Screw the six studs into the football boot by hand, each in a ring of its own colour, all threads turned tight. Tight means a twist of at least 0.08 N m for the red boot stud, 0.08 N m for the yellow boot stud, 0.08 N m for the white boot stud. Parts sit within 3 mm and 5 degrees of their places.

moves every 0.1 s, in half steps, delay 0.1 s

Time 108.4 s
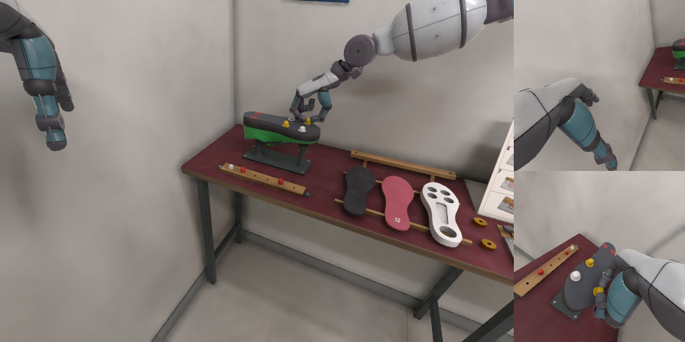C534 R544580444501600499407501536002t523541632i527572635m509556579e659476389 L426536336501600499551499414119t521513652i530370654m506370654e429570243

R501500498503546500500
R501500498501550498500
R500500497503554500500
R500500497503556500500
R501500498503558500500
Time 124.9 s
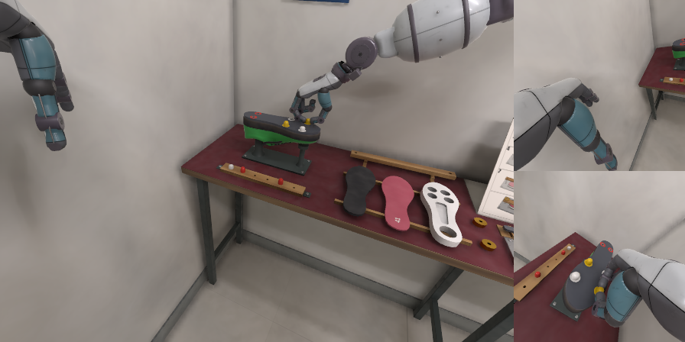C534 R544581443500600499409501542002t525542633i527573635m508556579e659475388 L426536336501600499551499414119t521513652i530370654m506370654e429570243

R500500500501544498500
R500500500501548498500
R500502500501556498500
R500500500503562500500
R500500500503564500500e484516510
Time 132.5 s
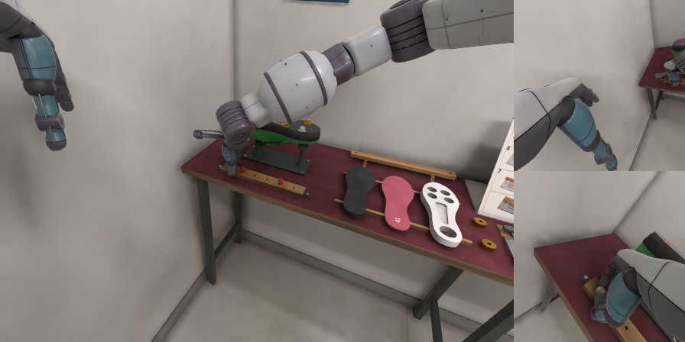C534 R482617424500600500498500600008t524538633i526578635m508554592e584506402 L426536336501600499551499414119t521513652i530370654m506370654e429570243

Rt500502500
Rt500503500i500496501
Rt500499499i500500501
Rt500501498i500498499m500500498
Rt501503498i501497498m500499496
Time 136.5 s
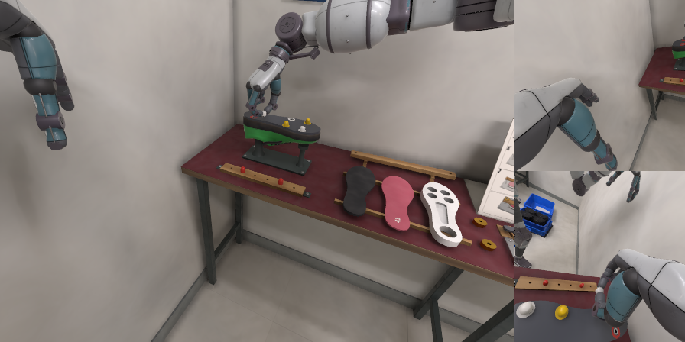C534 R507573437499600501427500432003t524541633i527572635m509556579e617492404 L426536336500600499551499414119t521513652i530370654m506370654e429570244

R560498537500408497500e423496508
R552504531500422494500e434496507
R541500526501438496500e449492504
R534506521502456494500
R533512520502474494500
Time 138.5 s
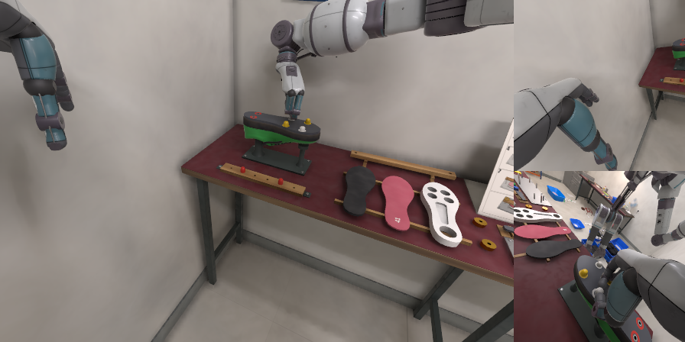C534 R530579448500600501504501400003t524540634i527572635m509556579e604494405 L426536336501600499551499414119t521513652i530370654m506370654e429570244

hold
R500508500
R499512502
R499512502
R499506502
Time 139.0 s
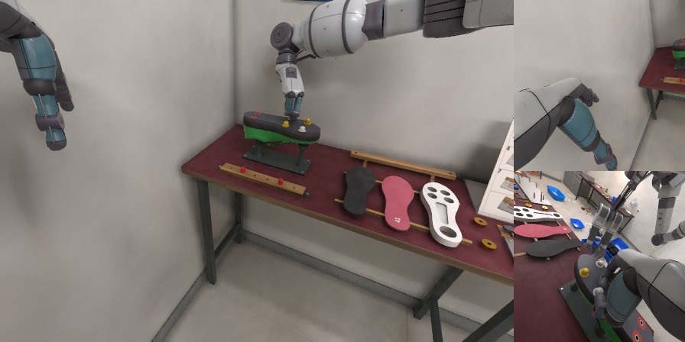C534 R530580448500600500504500400003t524541634i527572635m509556579e603495405 L426536336501600499551499414119t521513652i530370654m506370654e429570243

hold
hold
hold
R499502502500550500500e541498498
R500504503500598500500
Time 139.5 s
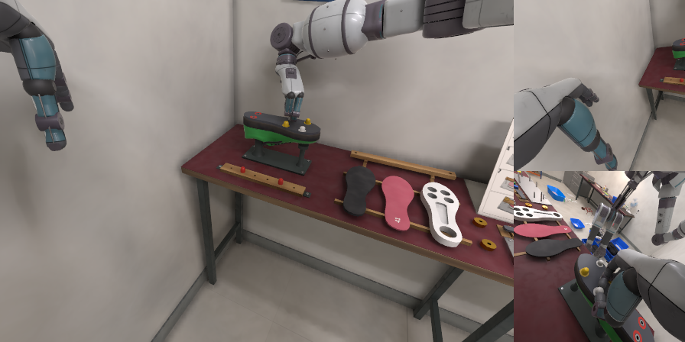C534 R530580448500600501502501400003t525541633i528572635m509556579e603495405 L426536336501600499551499414119t521513652i530370654m506370654e429570243

R502502504500622500500e622500483
R505502504500624503500
R503502503500620503500e631486469
R503502503500614503500
R504500501500598503500e597474469
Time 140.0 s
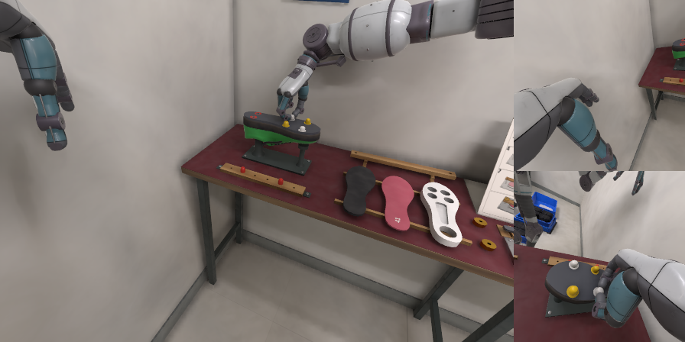C534 R530580449502600500414502448003t523540633i528572635m509556579e630494400 L426536336501600500551499414119t521513652i530370654m506370654e429570244

R506502500502582504500
R504502501502572504500
R503502500502568504500e543464484
R504502498502562501500
R504502498502554501500
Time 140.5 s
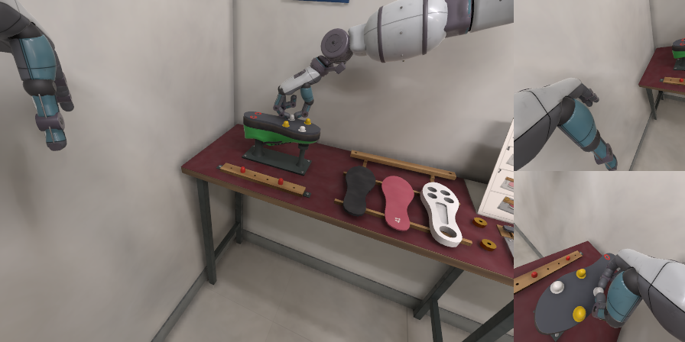C534 R531580450501600500401501515003t523540634i528572635m509556579e647487395 L426536336501600499551499414119t521513652i530370654m506370654e429570243

R504504498502550501500
R504502498502550501500
R504502498500550500500
R504502498500552500500t503506498
R501502498501556498500
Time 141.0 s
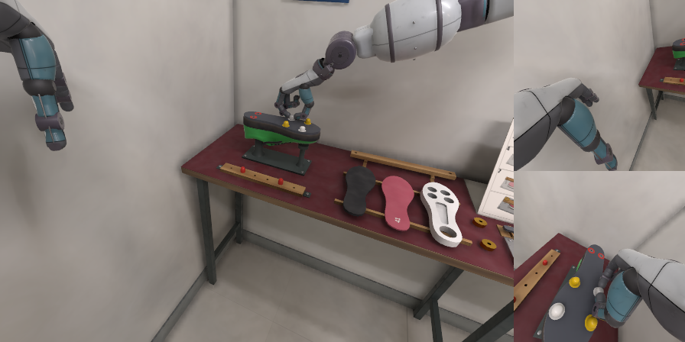C534 R531580450501600499417501556003t523540634i527572635m509556579e650480394 L426536336501600499551499414119t521513652i530370654m506370654e429570243

R501502498503558500500
R501502498503558500500
R503502497503566500500
R503502497501582498500
R501502496501594498500e445520525
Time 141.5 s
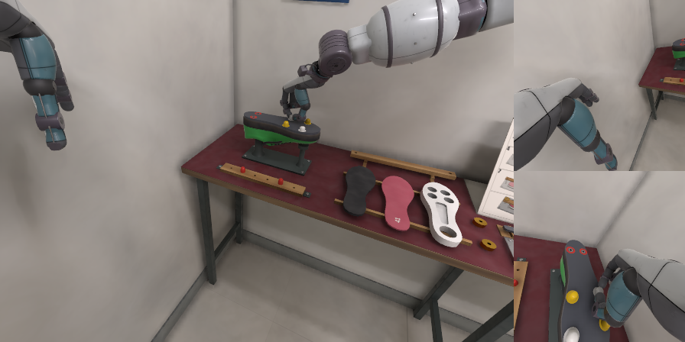C534 R532580449500600499458501591003t524541634i527572635m509556579e649484394 L426536336500600499551499414119t521513652i530370654m506370654e429570243

R500502494503608497500
R500502494503618497500e398522537
R498502496503624497500
R497502495501624496500e380530527
R495502496501626496500
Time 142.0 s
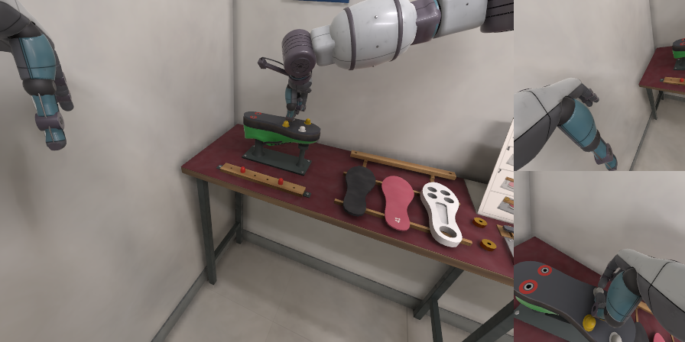C534 R532580448498600499553502585003t524540634i528572635m509556579e630491401 L426536336500600499551499414119t521513652i530370654m506370654e428570244

R494500498500626494500e389538514
R495504496500624494500e396520512
R494502498498616496500e405480514
R494500500498576496500e435470508
R499500502500532497500
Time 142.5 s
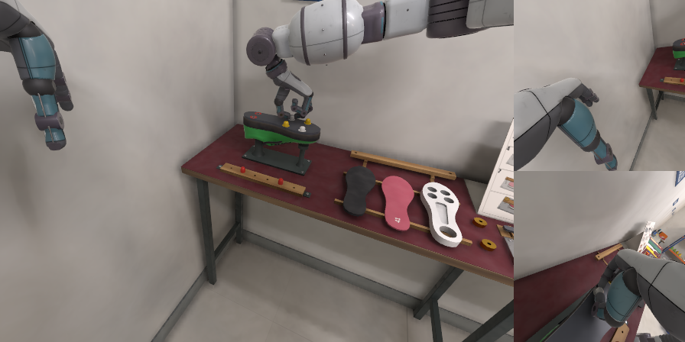C534 R531580447498600500600502496003t524541633i527572635m509556579e605495405 L426536336500600499551499414119t521513652i530370654m506370654e429570244

hold
hold
R499500502498500499500t501504499i500496498e493492502
R499500502498494499500t500501499i500499499e495476503
R500498503500458500500t500499500i500501500e510460503
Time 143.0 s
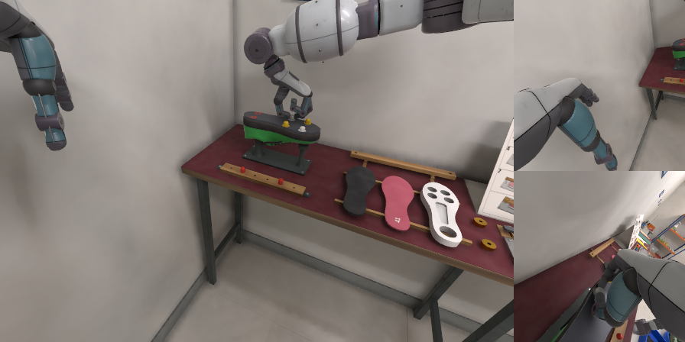C534 R531580447499600500600501490003t524541634i527573635m509556579e602493405 L426536336500600499551499414119t521513652i530370654m506370654e429570243

R503498503500420500500
R506498502500394500500t500499500e559456498
R507502501499384502500t500498500i500501500
R506502502499378502500t500497500i500502500
R505502504499378502500t500497500
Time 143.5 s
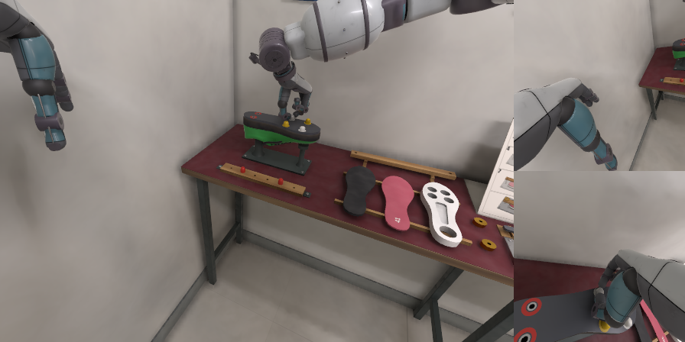C534 R532580448500600499577501564006t524539633i527574635m509556579e612483405 L426536336501600500551499414119t521513652i530370654m506370654e429570243

R500500506500378503500e613480475
R500500503500378503500i500501500m500500501
R500498503500382503500t500501500i500502500m500499503e605484466
R499498504499390504500m500499507
R498498506499404504500i499501500m500500507e564482473
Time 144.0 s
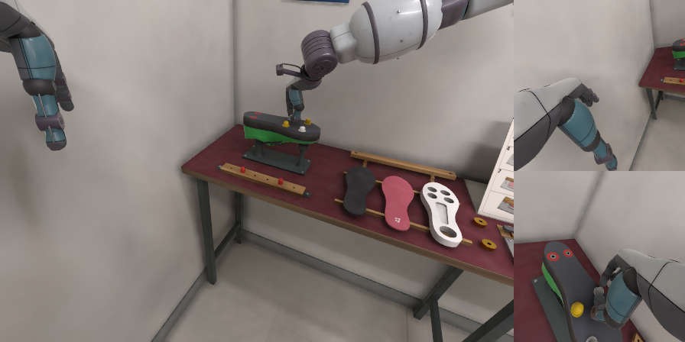C534 R532580449502600500481501598009t525537633i527577635m508556581e638478399 L426536336501600500551499414119t521513652i530370654m506370654e429570244

R499502504499422504500t499501500m500500508
R497498503499436504500m500499506
R499500502497444503500m500499505e507476495
R499500502497446503500
R497498503497450503500m500500502
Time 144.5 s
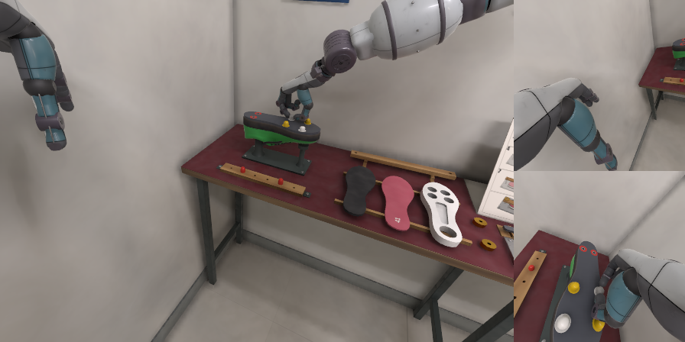C534 R532580449502600500426501567007t524538633i526578635m509554591e647473395 L426536336501600499551499414119t521513652i530370654m506370654e429570243

R499502502496456502500
R499502504497460500500e497514503
R499502502499460502500e513544498
R500502500499460502500e517560496
R499498502499458502500e512564495
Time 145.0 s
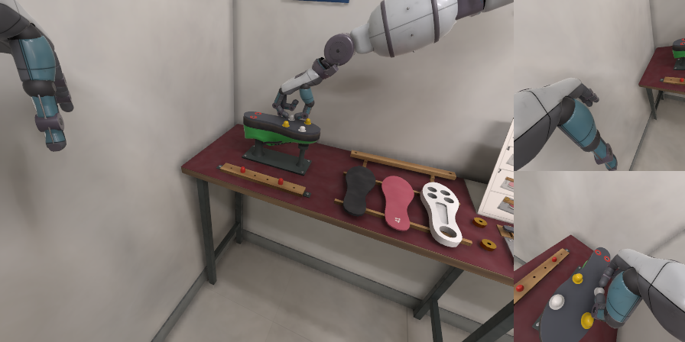C534 R531580449501600500406501534007t524539633i526578635m509554593e646473395 L426537336501600499551499414119t521513652i530370654m506370654e429570243

R497498500499450502500e503572497
R497500497499440502500
R497502497499436502500
R496500499499430502500
R496502499498416499500
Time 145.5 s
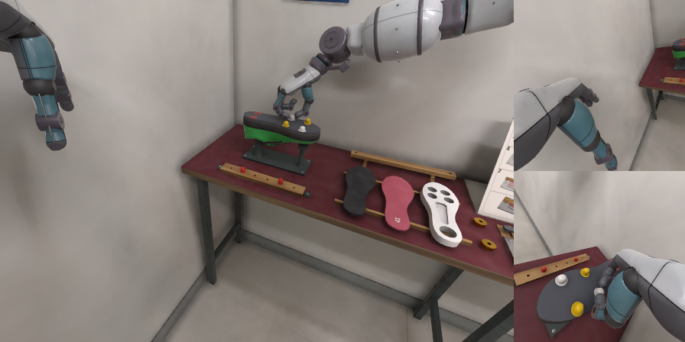C534 R531580449500600500401500486007t524539633i526578635m509554593e645489396 L426536336500600499551499414119t521513652i530370654m506370654e429570243

R494502498498404499500e406524531
R494502498498392499500
R497502497500384497500e372510531
R498502496500378497500e362494527
R497500497501376496500i500499500
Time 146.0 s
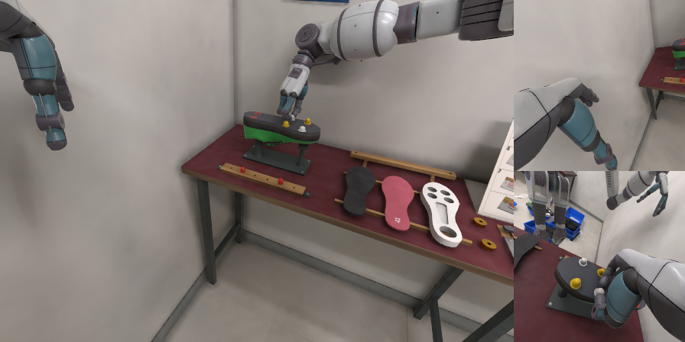C534 R530580448498600501451500413007t524538633i526578635m509554593e622495402 L426536336500600499551499414119t521513652i530370654m506370654e429570244

R498500499501376496500i500495500e381484514
R503502497502380494500
R503500500502416494500i500495500
R502498501502462494500i500495500
Ri500499500
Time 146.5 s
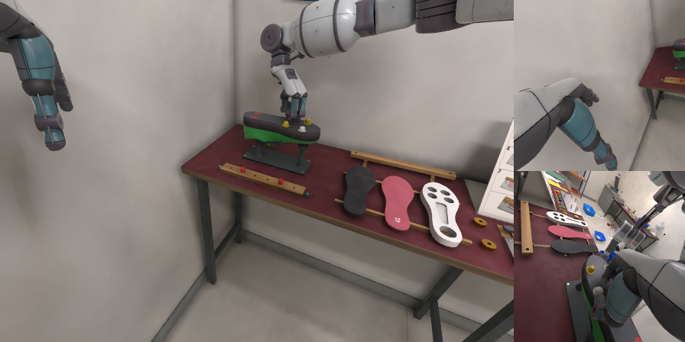C534 R530581447498600500539501408005t524538633i527573636m509554593e599493405 L426536336501600499551499414119t521513652i530370654m506370654e428570244

R503502503501504498500t501503499i501497498m500500499
R500502503501540498500t501506498i501496497m500499496e514500499
R499502504501586498500t501507497i501494496
R500500506501614498500t501506498m500500496e578508495
R502500504500622500500t501506498i501494497m500500496
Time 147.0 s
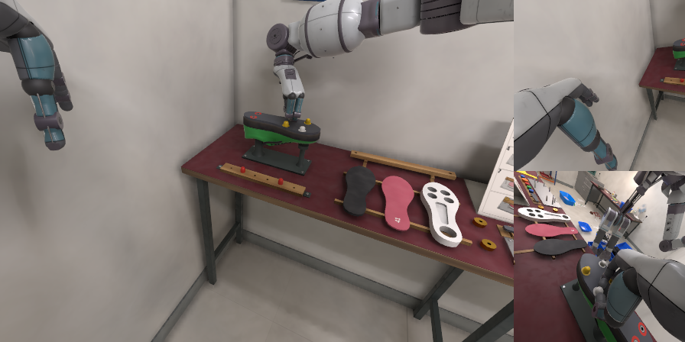C534 R530581448501600501503501400002t524540633i527572635m509553589e601493405 L426536336501600500551499414119t521513652i530370654m506370654e429570243

R502498504500624503500i501494498m500500496e624498484
R503500503500624503500m500500496
R506498502500618503500m500500496e629484471
R506500502500610503500
R504498501502598504500m500500496e598472470
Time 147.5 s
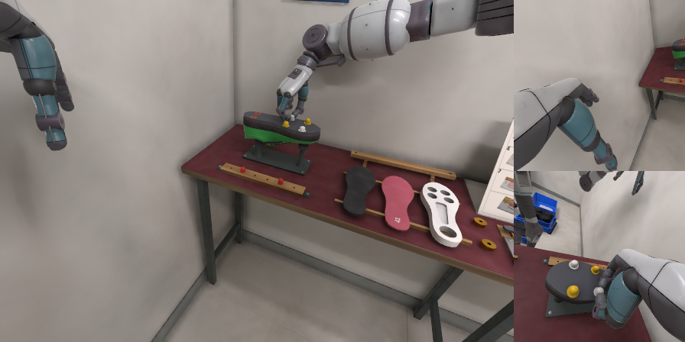C534 R530581449502600500415502448002t523540633i527572635m509554583e629492401 L426536336501600499551499414119t521513652i530370654m506370654e429570243

R504498498502582504500
R504498498502570504500
R504500498503564503500m500502499
R504500498502560501500e529458490
R504500498502554501500
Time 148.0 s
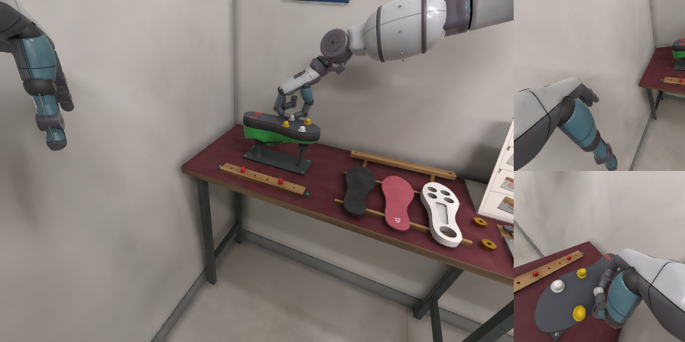C534 R531580450501600500401501513003t523540633i527572635m509555579e646485395 L426536336501600499551499414119t521513652i530370654m506370654e429570243

R503500497502550501500
R503500497502548501500e511478493
R504500498502548501500
R503500497503550500500
R503500497503552500500
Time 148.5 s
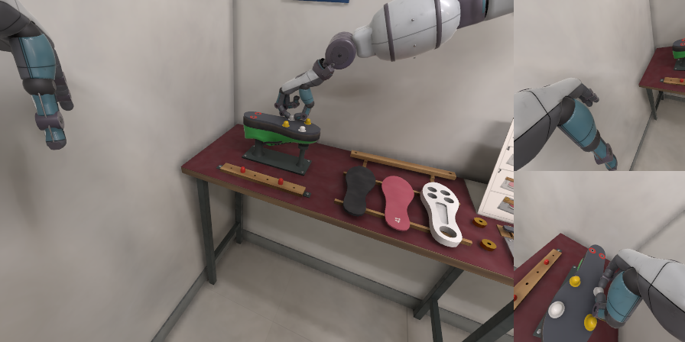C534 R532580450500600499416501554003t523540633i527572635m509556579e649478394 L426536336500600499551499414119t521513652i530370654m506370654e429570243

R503500497503556500500
R503500497502558501500
R503500497503560500500
R503500497503574500500e473516514
R501500496503590500500
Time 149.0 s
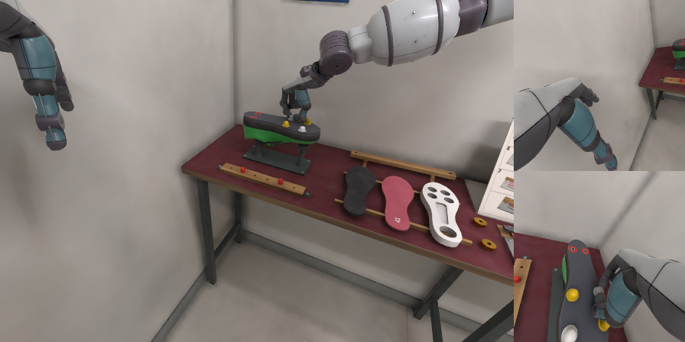C534 R532580449500600499452501588003t523540633i527572636m509556579e649482394 L426536336500600499551499414119t521513652i530370654m506370654e429570243

R500500494501602498500e429516529
R500500494501612498500
R498500493503620497500e391520533
R498502493503624497500
R494500495501624496500e383530524
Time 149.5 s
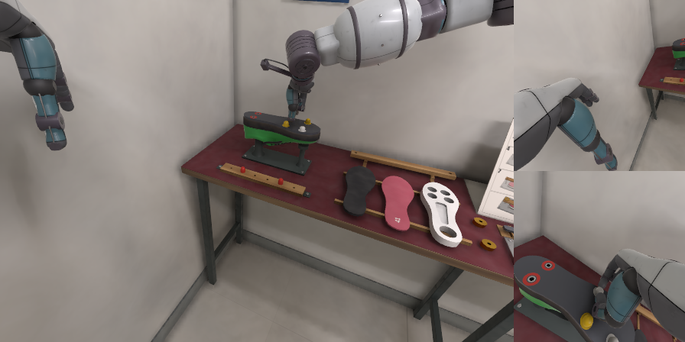C534 R533581448498600499545502589003t523540633i527572635m509556579e632487401 L426536336500600499551499414119t521513652i530370654m506370654e429570243

R494500495501622496500e388536518
R494498498500622494500e397538510
R494500498500622494500e403512510
R494500498500598497500t503506498m500500499e421482510
R494498500500552497500
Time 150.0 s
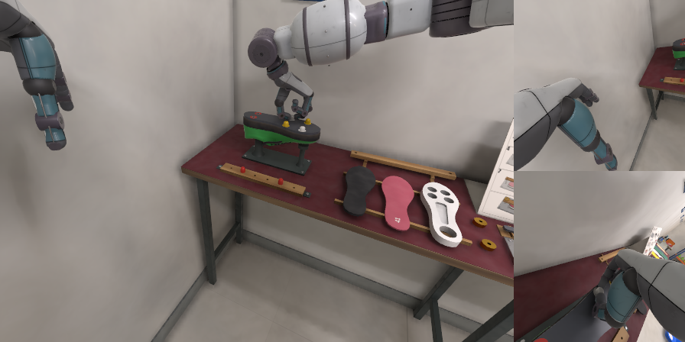C534 R532581447498600500600502503003t523540633i527572635m509556579e607495405 L426536336500600499551499414119t521513652i530370654m506370654e429570244

hold
hold
hold
R499498502t501503499i501497499e494488500
R500496503501494498500t499500500i500499500e495474503
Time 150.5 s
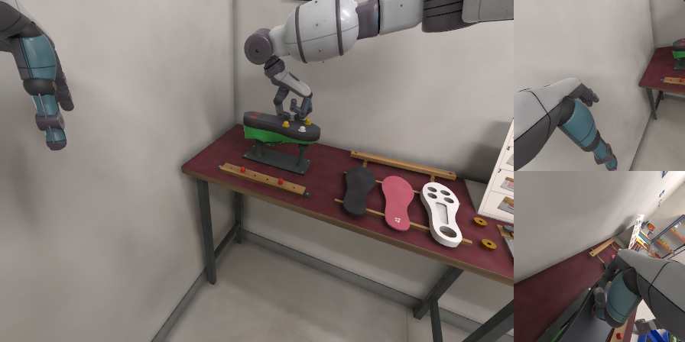C534 R531581447499600500600501490003t524540633i527572636m509556578e601492405 L426536336500600499551499414119t521513652i530370654m506370654e429570244

R502496504500458500500t500499500i500501500e510456503
R503498503500420500500
R505496504500394500500t501499500i500501499e559454498
R504502501500384500500t500498500
R503500503499378502500t500497500i500503500
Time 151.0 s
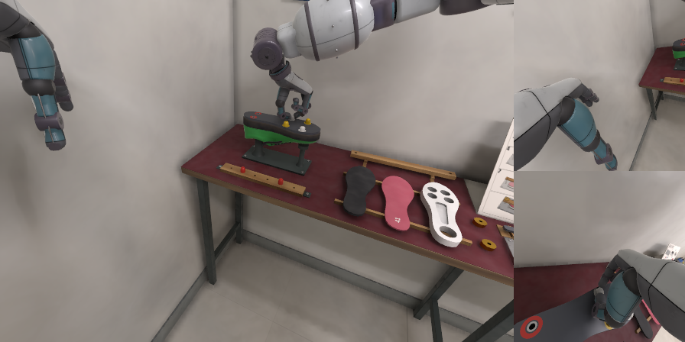C534 R532580448500600499589500546005t524539633i527574636m509556578e607483406 L426536336501600499551499414119t521513652i530370654m506370654e429570243

R503500503500378503500i500502500
R503500505500378503500t500499500i500502500m500500502e617480473
R502502504500378503500t499500500i499502500m500499504
R499500504499382504500t500501500m500499506e604482467
R499500504499390504500m500500507
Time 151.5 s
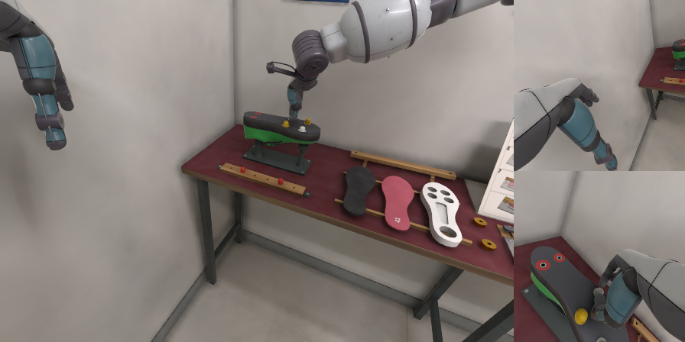C534 R532580449502600499501501600009t524537633i526577636m509555581e632477401 L426536336501600500551499414119t521513652i530370654m506370654e429570243

R499498504499402504500m500500507e566484475
R499498504499422504500t500501500i500500499m500500507
R497498503499438504500m500499505
R497500500497446503500m500500504e504476495
R499500502497446503500m500500502
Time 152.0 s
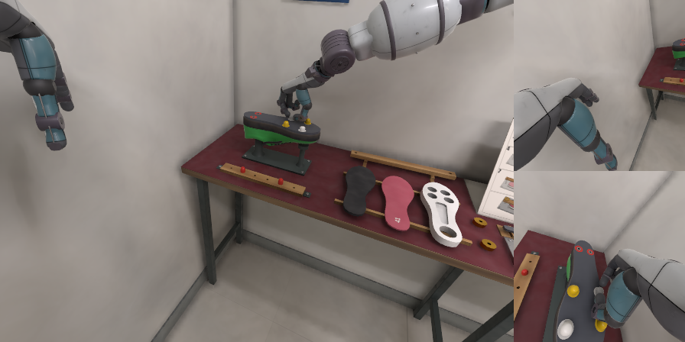C534 R532580449502600500433501574007t524539633i526578635m509554591e646473395 L426536336501600499551499414119t521513652i530370654m506370654e429570244

R496498502497450503500
R499502502497458503500
R497502503499462502500e497508503
R499502502499462502500e511538499
R500502500497460500500e517558496
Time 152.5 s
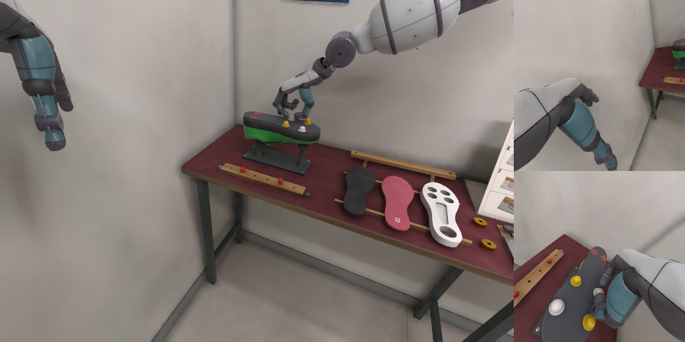C534 R531580450501600500409501542007t524539633i526578635m509554593e644468396 L426536336501600499551499414119t521513652i530370654m506370654e429570243

R499498502499460502500e515564494
R497498500499454502500
R498504496499446502500
R496500499499438502500
R497500500500436500500
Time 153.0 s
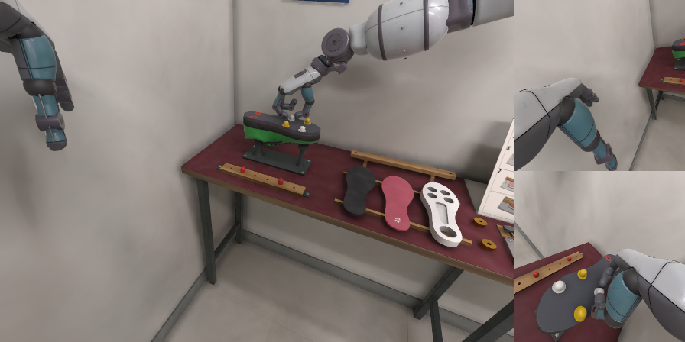C534 R531580449500600500400500502007t524539633i526578635m509554593e646483395 L426536336500600499551499414119t521513652i530370654m506370654e429570243

R497502500500424500500e444532520
R497502497500408500500
R494502498498394499500e395524532
R495502496500384497500
R494500498500380497500e365508527
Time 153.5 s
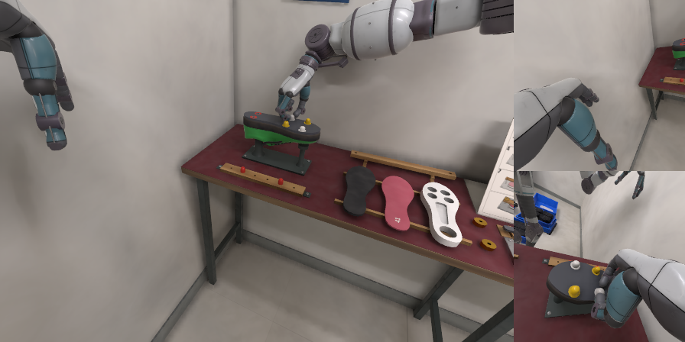C534 R530580449499600501428500431007t524539633i526578635m509554593e630492400 L426536336500600499551499414119t521513652i530370654m506370654e429570244

R497500497500378497500
R500498497501376496500t500499500i500497500e375490515
R501504496502376494500i501495500
R501500498502400494500e424482506
R502502501502444494500i501495500
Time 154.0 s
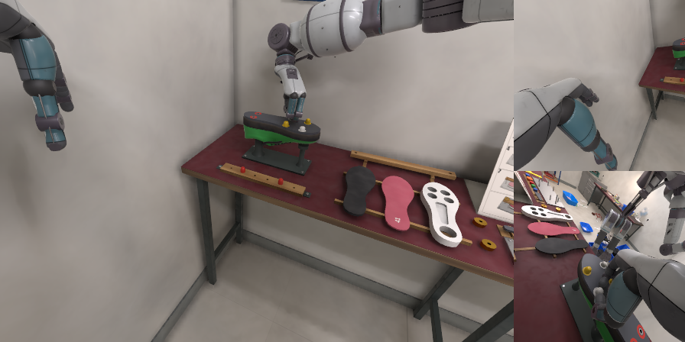C534 R530581447497600500526501404006t524538633i527575635m509554593e602492405 L426536336500600499551499414119t521513652i530370654m506370654e429570243

R503502503i500495500
Rt500501500i499500500
R502500504501522498500t500503500i500499499m500500499
R499502504501568498500t501505499i501497498m500500496e533510499
R499502504501606498500t501506498i501494497
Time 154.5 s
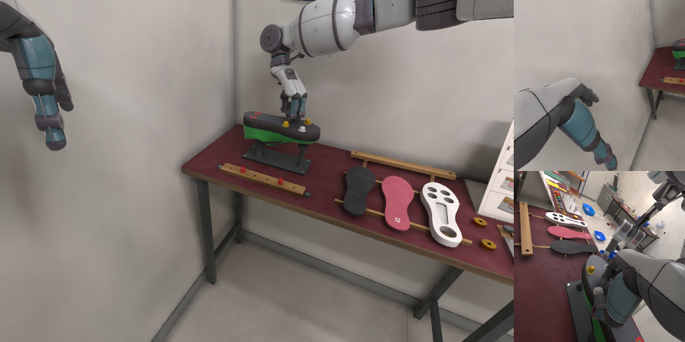C534 R530581447499600501530501405004t524539633i527573635m509554592e597491405 L426536336501600499551499414119t521513652i530370654m506370654e429570243

R500500506500622500500m500500496e596508492
R503500505499624502500t501506498i501494498m500500496
R503498505500624503500m500500496e630494479
R505500504502622501500m500500496
R506498502502616501500m500500496e625478469
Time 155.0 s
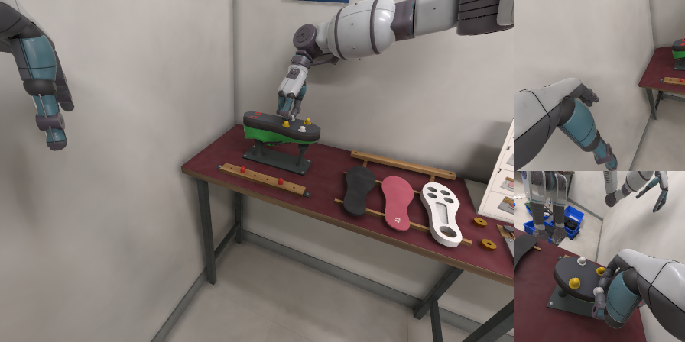C534 R530581449502600501432502427003t524539633i527571635m509555585e620493403 L426536336501600499551499414119t521513652i530370654m506370654e429570243

R506500500502606504500
R506498500502588504500m500500496e584470474
R504498498502574504500
R504500498500566503500e543462484
R504500498500562503500m500501498
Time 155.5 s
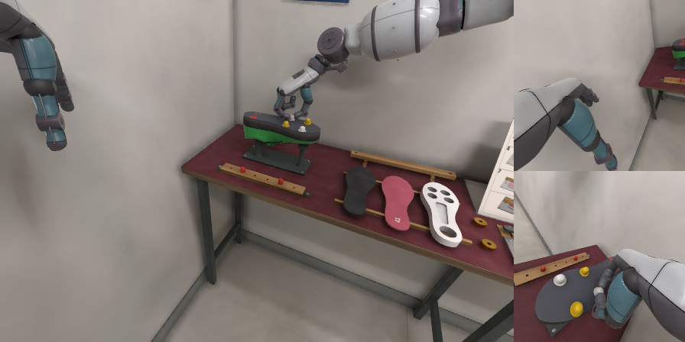C534 R531581450502600500400502499003t523540633i527572635m509555580e643486397 L426536336501600499551499414119t521513652i530370654m506370654e429570244

R504500498502556501500
R503500497503550500500
R503500497503546500500
R503500497502544501500e512498495
R503500497502546501500
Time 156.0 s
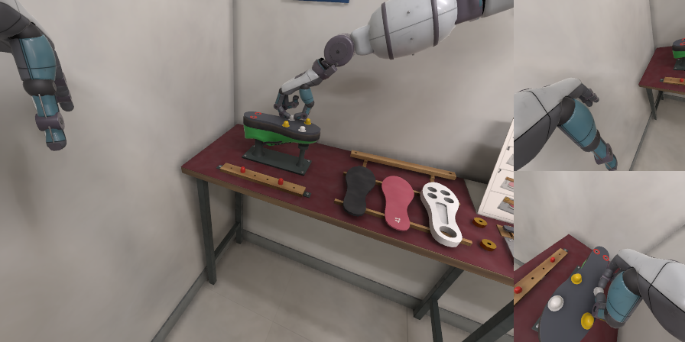C534 R531580450501600499410501543003t524540633i527572636m509556578e647476395 L426536336501600499551499414119t521513652i530370654m506370654e429570243

R504502498503550500500
R503500497503554500500
R503500497503558500500
R503500497502558501500
R503500497503566500500
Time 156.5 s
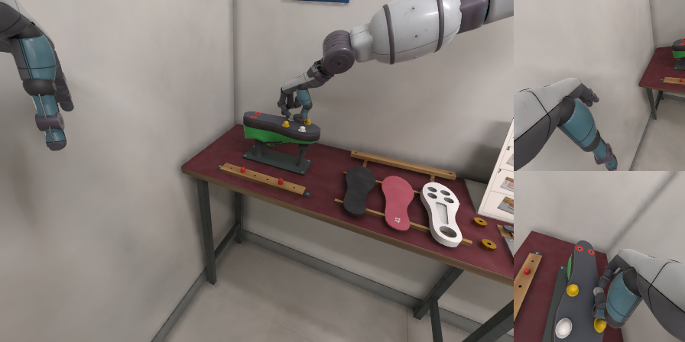C534 R532580450501600499439501579003t524540633i527572636m509556578e649480394 L426536336501600499551499414119t521513652i530370654m506370654e429570243

R501500496503582500500
R501500496503596500500e442518525
R500500494503608500500
R498500493503618497500e398520534
R498500493501622496500
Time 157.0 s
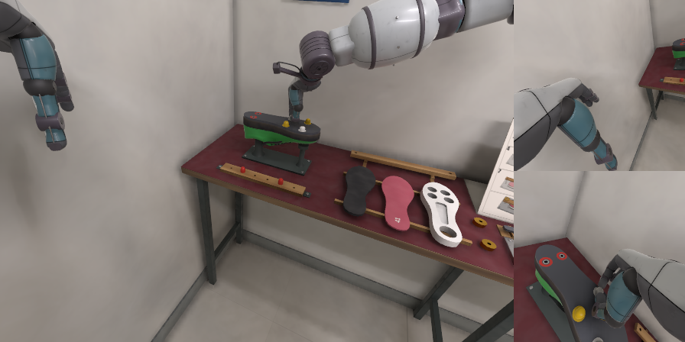C534 R533581449498600499514502599003t524540633i527572635m509556578e639486398 L426536336500600499551499414119t521513652i530370654m506370654e429570244

R495500493501622496500e382528528
R495502493501624496500e385534521
R494500495501624496500e392538513
R494500498501622496500e401530508
R493500499500614494500e409494509
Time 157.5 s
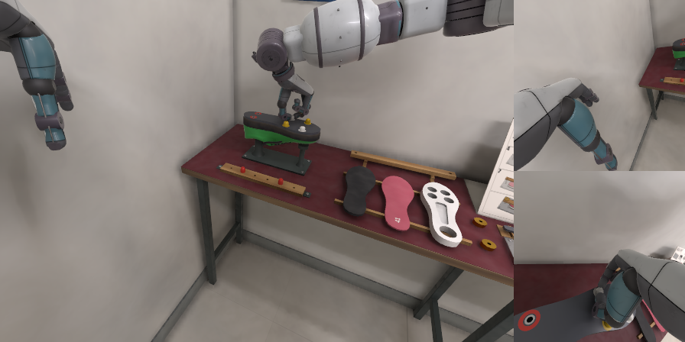C534 R532581447498600500594502533003t524540633i527572636m509556578e614494404 L426536336500600499551499414119t521513652i530370654m506370654e429570244

R494498500498576496500e437478507
R496498502500532497500
hold
hold
R499498502t502504499i501496498e496490502
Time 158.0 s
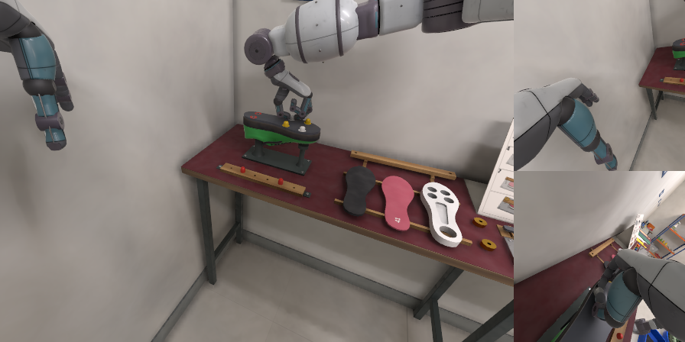C534 R532581447499600500599501490003t524540633i527572636m509556578e601493405 L426536336500600499551499414119t521513652i530370654m506370654e429570243

R499496502500492500500t500501499i500498499e496476505
R500496503500458500500t500499500i500501500e510458503
R502496504500422500500
R503496503500398500500t500499500e557456498
R506502500500386500500t500498500i500500499
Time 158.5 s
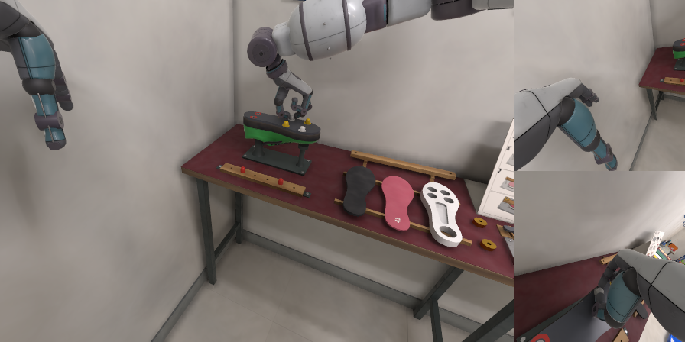C534 R531580448499600499596501526005t524540633i527574636m509556578e604486406 L426536336501600500551499414119t521513652i530370654m506370654e429570244

R506502502502382501500t500497500i500503500
R503500505500380503500t500498500
R500500506499380502500t500499500m500500501e612478476
R502500504499380502500t499501500i499502499m500499504
R500500503500384503500m500499506e605484466
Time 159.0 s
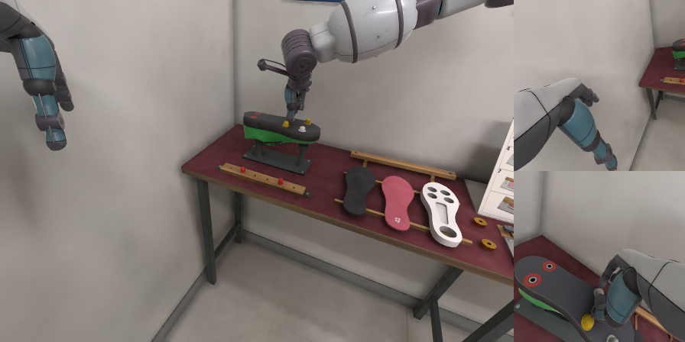C534 R532580449502600499525501597008t524538633i527577636m509556579e626479402 L426536336501600499551499414119t521513652i530370654m506370654e429570244

R499498504499390504500m500499509
R499498504499402504500t501500501m500499509e567482473
R500504503499420504500m500500507
R497500503498432506500m500500504
R497498503496438505500m500501502e510472495
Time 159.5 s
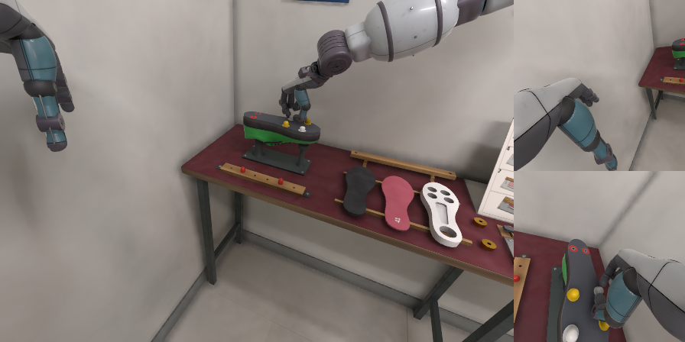C534 R532580449502600500443501582007t524538633i526578635m509554591e645475396 L426537336501600499551499414119t521513652i530370654m506370654e429570243

R500498503497444503500
R499498502499452502500m500500501
R499500502499458502500
R497502503499462502500t499500500
R499502502499462502500e510534498
